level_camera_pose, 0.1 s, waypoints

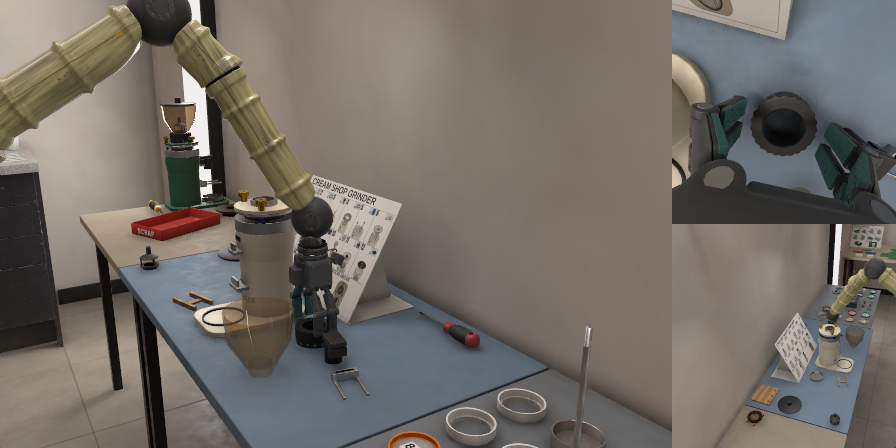R -53 550 1200, 0 100 0, 46 0 -89, 96. Base. Camera 594, 0 27 96, 100 1 0
R487638550500600500546500411096 B500500500

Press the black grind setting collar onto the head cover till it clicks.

R487639550500600500546500411096
